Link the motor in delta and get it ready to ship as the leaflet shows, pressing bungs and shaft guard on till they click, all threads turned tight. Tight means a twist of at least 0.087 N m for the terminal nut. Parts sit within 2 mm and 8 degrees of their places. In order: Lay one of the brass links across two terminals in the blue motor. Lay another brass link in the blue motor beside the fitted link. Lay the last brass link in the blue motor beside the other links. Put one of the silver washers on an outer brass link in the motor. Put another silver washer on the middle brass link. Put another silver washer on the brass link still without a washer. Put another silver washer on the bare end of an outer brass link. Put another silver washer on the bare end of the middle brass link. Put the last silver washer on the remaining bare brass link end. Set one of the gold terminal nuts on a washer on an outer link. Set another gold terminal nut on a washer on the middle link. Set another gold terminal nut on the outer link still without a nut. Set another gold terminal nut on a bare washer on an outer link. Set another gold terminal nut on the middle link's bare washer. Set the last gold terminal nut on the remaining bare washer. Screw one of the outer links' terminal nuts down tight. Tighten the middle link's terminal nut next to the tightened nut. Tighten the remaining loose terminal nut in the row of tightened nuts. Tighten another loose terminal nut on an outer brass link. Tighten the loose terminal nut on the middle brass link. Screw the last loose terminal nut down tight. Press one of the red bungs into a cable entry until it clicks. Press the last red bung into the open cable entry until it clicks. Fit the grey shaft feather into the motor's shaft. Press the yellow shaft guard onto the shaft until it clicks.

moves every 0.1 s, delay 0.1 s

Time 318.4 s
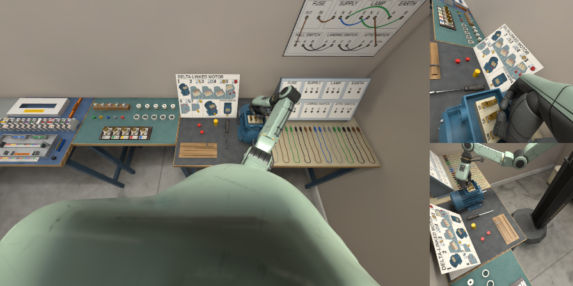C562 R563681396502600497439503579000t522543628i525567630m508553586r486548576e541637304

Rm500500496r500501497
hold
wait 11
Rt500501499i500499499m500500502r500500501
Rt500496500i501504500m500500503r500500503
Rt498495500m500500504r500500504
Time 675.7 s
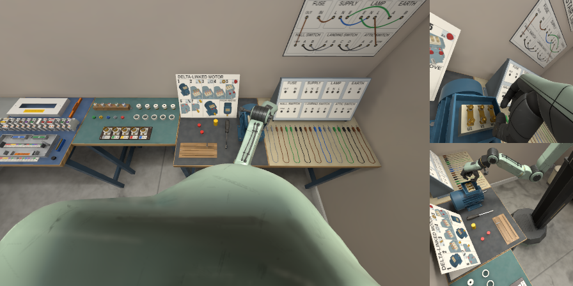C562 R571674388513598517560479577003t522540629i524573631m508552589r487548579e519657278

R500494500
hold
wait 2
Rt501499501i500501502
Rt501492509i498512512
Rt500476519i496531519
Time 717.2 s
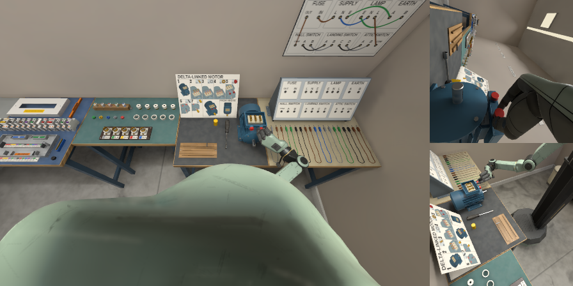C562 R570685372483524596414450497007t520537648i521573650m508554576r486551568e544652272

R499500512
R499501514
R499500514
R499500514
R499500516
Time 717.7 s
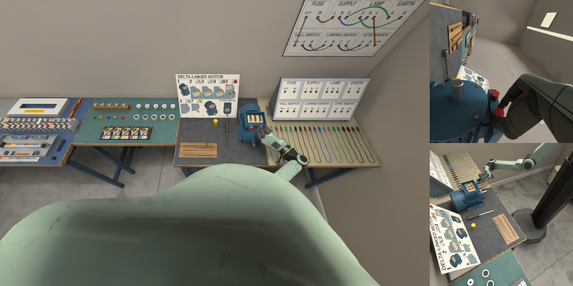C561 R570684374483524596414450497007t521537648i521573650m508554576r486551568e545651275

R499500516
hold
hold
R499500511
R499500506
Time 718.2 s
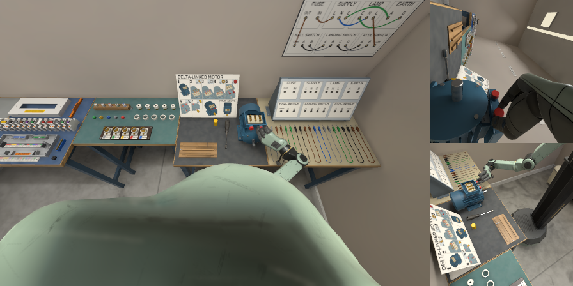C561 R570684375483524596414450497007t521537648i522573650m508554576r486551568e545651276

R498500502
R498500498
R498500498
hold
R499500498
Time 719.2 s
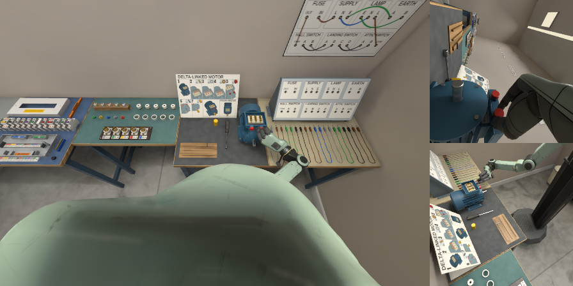C562 R570685373483524596413450497007t521537648i521573650m508554576r486551568e544652273

R500500500
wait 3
Rt504539483i508460479r500501499
Rt502520494i504479493
Rt500499500i500500501r500499500
Ri500501500r500499501
Ri499500499
Rt500500499i500500499
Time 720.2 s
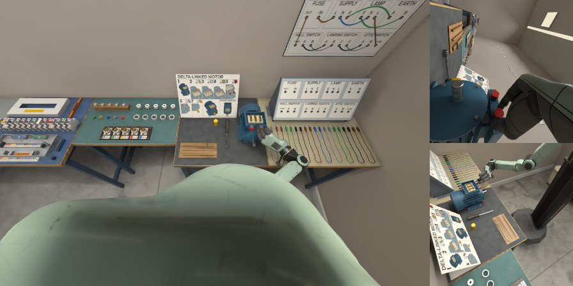C562 R570685373483524596413450497010t521535648i521575651m508554576r486551568e544652273

Rt500499500i500500499
Rt500496500i499504500m500500501r500500501
Rt499492500i498509499m500498504r500498506
Rt499494501m500499504r500499506
Rt499497501i499504500m500499508r500499507
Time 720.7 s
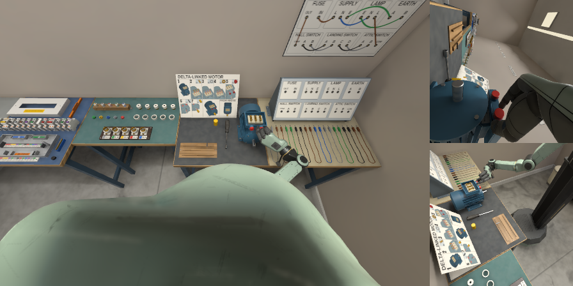C562 R570685373483524596413450497019t520529648i520582650m508553579r487549572e544652273

Rm500500507r500499506
Rt500501500m499500507r500499505
Ri500499500m500499504
Rm500500503
hold
hold
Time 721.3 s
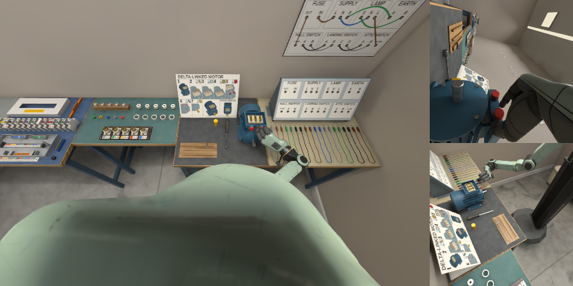C562 R570685373483524596413450497021t520528649i520584650m508552589r487548579e544652273

hold
Rt500495501i500506501
Rt499482502i499520502
Rt500468501i500529501
Rt500467498i500529498
Rt501476496i501521496
hold
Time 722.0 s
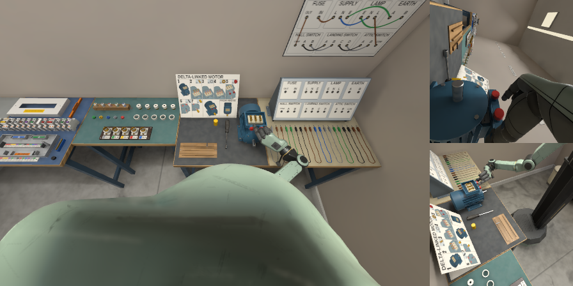C562 R570685373483524596413450497065t519499650i519614651m508552589r487548579e544652273

hold
hold
hold
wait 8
R499499496t500506502i500494502
R499499492t500510502i500490502
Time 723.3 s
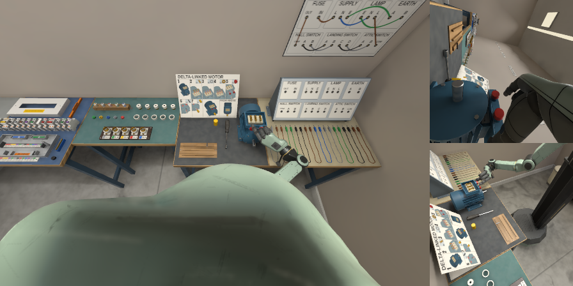C562 R570685373483524596413450497082t520487647i520625648m508552589r487548579e544652273

R499499491t500513501i500487501
R499499492499499500500t500512500i500488500
R499499493t500509500i500490500
R499499494499500501500t500509500i500490498
R496500495497500501500t500508498i500490492
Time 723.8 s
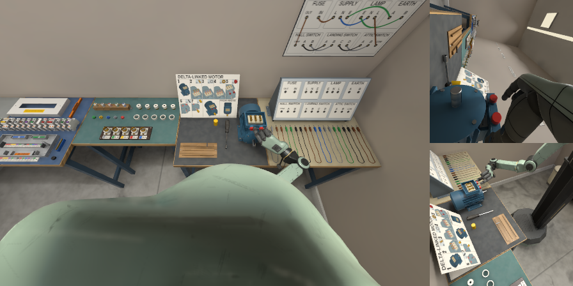C562 R570684369483525595413450497057t520503649i520607650m508552589r487548579e542654270

R494500496495499501500t500510492i501490487
R493500497495499502500t501510486i502491484
R493500497495499502500t502510482i502491488
R493501497494498501500t502508487i502491494
R493501497494498502500t501508493i501490498
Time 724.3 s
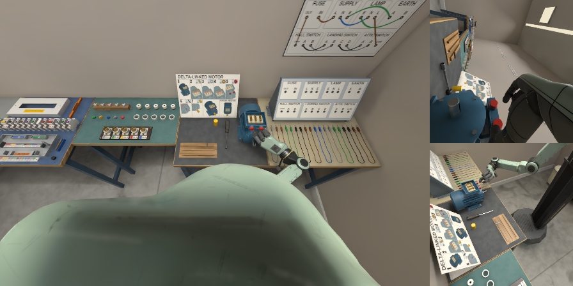C562 R567684366481532593415448500032t521520635i522590632m508552589r487548579e539656268

R492500498494499502500t500509498i501490500
R492501499493499502500t500509500i501490500
R491501500493498502500i501495500
R491501500493498502500t500506500i500496500
R492501499493498502500t500507500i500498500
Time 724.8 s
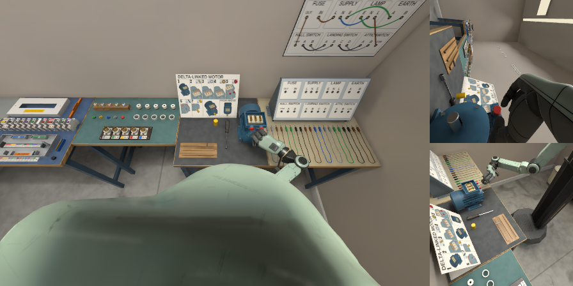C562 R562685365477543587417445505012t522532629i524575631m508552589r487548579e536657267

R492501499493498502500t500501498i501493498m500500499r500500499
R491501499493499502500t500497500i500499500m500500501r500500501
R491501499493499502500t500499500
R491501500493498502500t500503501r500500501
R491502500493498502500
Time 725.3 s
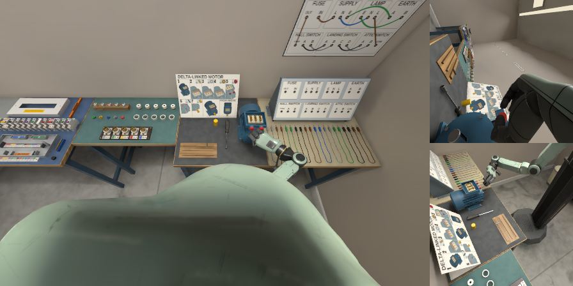C562 R557686364473554580418443510008t522535629i524572630m508552590r487548580e533658266

R492502500493498502500t500506497i501494497m500500498r500500498
R492501499493498502500t500502500i500501500m499500500r500500499
R491501499493498502500
R490502499492499502500m500500501r500500501
R490501500492499503500
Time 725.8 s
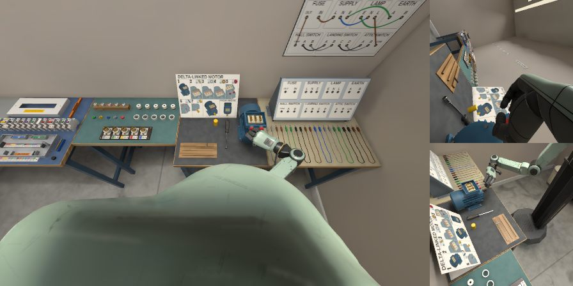C562 R552688364468563571420442515003t522540628i524572630m508552590r487548579e532658267

R491501500492498503500
R491502499492498502500
R490502499492499502500
R490502499492499502500
R490501499492498502500
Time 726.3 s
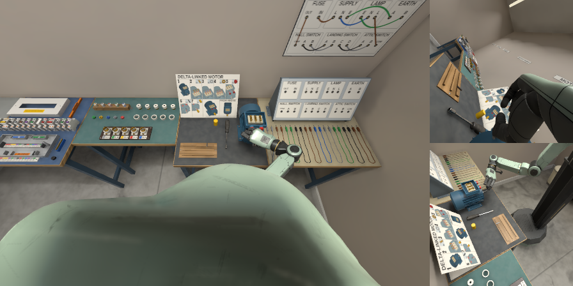C562 R546689363463572559422441523004t522540629i524574631m508552590r487548580e531658268

R491501500491499502500
R491502500491499502500
R490502499492499502500
R490502499491499501500
R490501499491499501500
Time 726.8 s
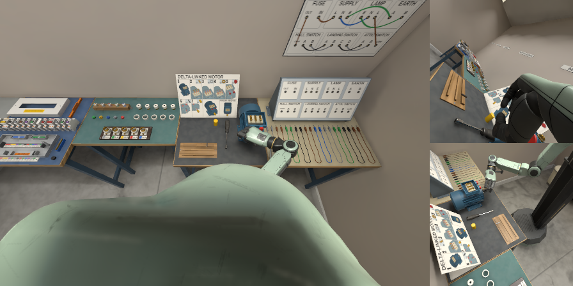C562 R541691362459579546424443530004t522540629i524574631m508552590r487548580e530658269

R490501499491500502500
R490502499491500502500
R491502499491500501500
R491501499491500501500
R490502498490500501500
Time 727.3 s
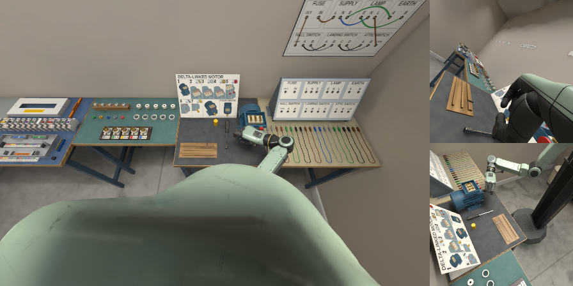C562 R535692361457585531425447540004t522540629i524574631m508552590r487548580e529658271

R490502498490500501500
R490501498490500501500
R490501498490500500500
R491502499490501500500
R491502499490501500500
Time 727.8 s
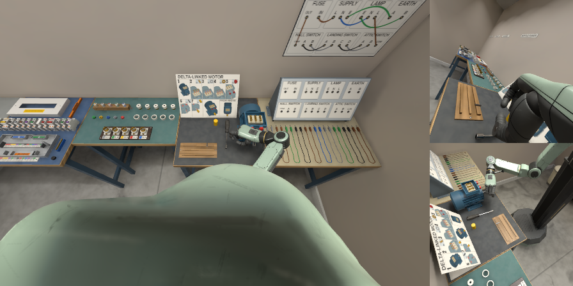C562 R530693359456589514426455550004t522540629i524574631m508552590r487548580e527658272

R491502498490501500500
R491502497490501500500
R490502497490502500500
R491501498490502499500
R491501498490502499500
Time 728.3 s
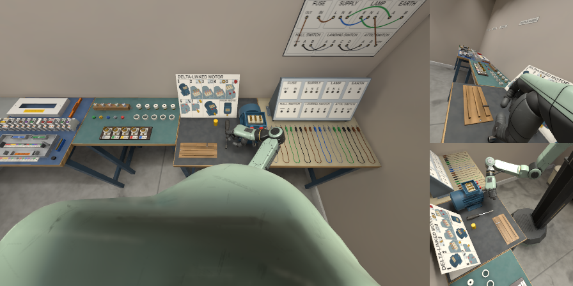C562 R525694357456590498427466559004t522540629i524574631m508552590r487548580e526658274

R491501498489502499500
R492502497489502499500
R492502497490502498500
R491502497490502498500
R491502497489503498500
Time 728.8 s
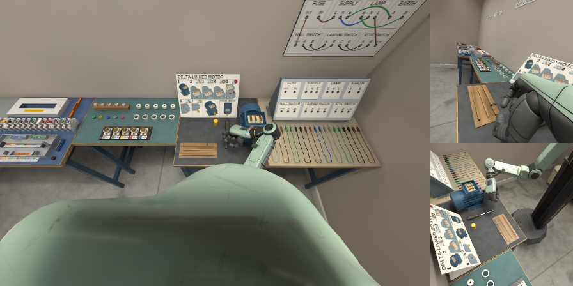C562 R520695355458589481429481568004t522540629i524574631m508552590r487548580e524657275

R491502497489503498500
R492502497489503497500
R492502498490503497500
R495501499494502499500
R498500499498501500500
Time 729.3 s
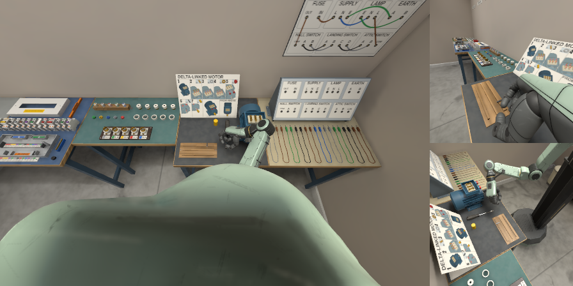C562 R515696353461585465433499574004t522540629i524574631m508552590r487548580e522657277

R500500500
hold
R500500500
R496501499496502498500
R493503498491504497500
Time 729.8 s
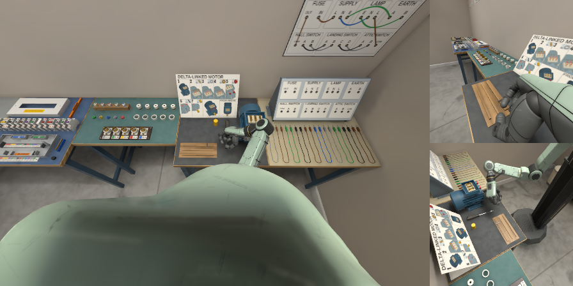C562 R515696352461584464434501575004t522540629i524574631m508552590r487548580e522657277

R492503497489505497500
R491503498490505496500
R491503498490505496500
R492503497490505496500
R492503498490505495500
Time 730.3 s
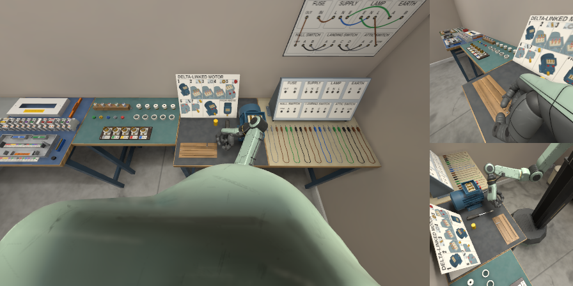C562 R510698351462579451442521578004t522540629i524574631m508552590r487548580e520657278

R492503498490506495500
R492503499490506494500
R492503498490506494500
R492503498491507494500
R493504499491507494500
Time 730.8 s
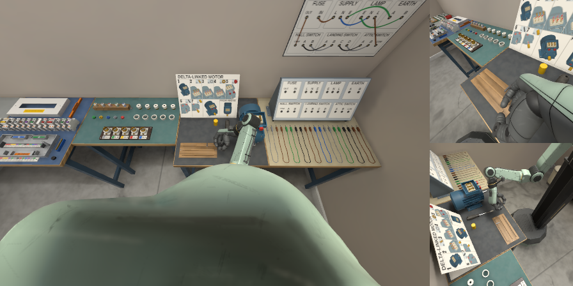C562 R506699349464572440454542578004t522540629i524574631m508552590r487548580e518657279

R493504499492507493500
R493504499492507492500
R493504499492508492500
R494504500492508493500
R493504500493508492500
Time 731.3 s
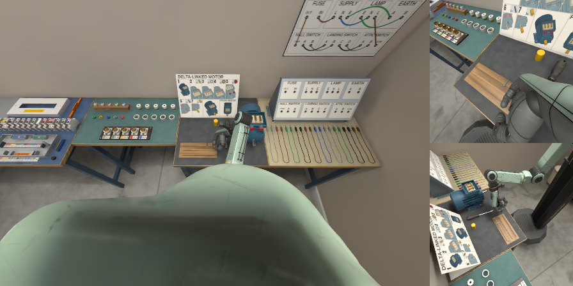C562 R502702348464567435473560576004t522540629i524574631m508552590r487548580e515657280

R494504500493509492500
R494504500493509492500
R494504500494509491500
R493505500494509491500
R494505501495510491500
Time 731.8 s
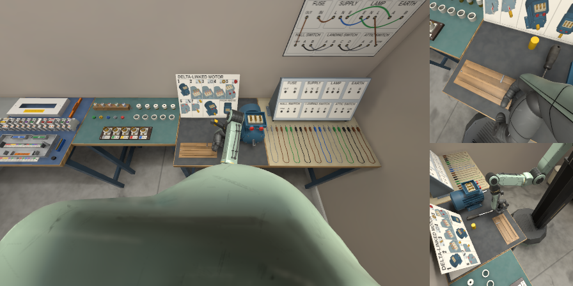C562 R498704348463564432496572570004t522540629i524574631m508552590r487548580e512657281

R494505502496510491500
R495505501496510491500
R495505501496511490500
R495505502497511490500
R495505503498511490500
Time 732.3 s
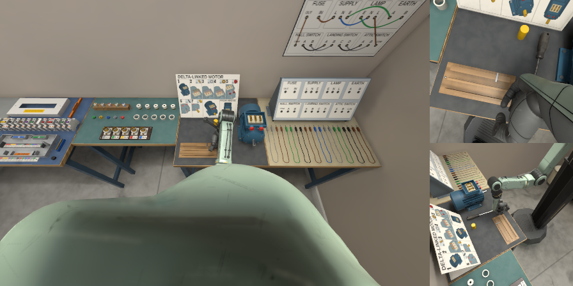C562 R495707349461565435523576561004t522540629i524574631m508552590r487548580e509657281

R496506503499511490500
R496506503499511490500
R496505504500511489500
R496505505501511489500
R495505504501511489500
